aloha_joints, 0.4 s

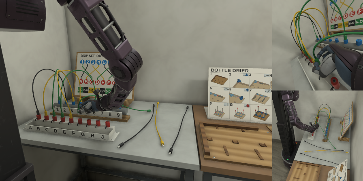R joints 23 30 -73 64 -33 41 126, 324 13 101, -52 73 -44, 82 58 0, 2, tips 15 28 90, 17 48 92, 6 38 52, -9 36 47, -18 35 42. Torso joints 897. Base. Camera -335 -496 420, 92 30 -27, 31 -95 -1
[0.407, 0.515, -1.273, 1.115, -0.580, 0.708, 2.207, 0.03, 0.015, 0.028, 0.090, 0.017, 0.048, 0.092, 0.006, 0.038, 0.052, -0.009, 0.036, 0.047, -0.018, 0.035, 0.042, 0.897, 0.000, 0.000, 0.000]

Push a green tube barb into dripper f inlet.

[0.402, 0.492, -1.268, 1.068, -0.580, 0.721, 2.183, 0.01, 0.017, 0.033, 0.088, 0.017, 0.042, 0.088, 0.006, 0.038, 0.052, -0.009, 0.036, 0.046, -0.018, 0.034, 0.043, 0.897, 0.000, 0.000, 0.000]
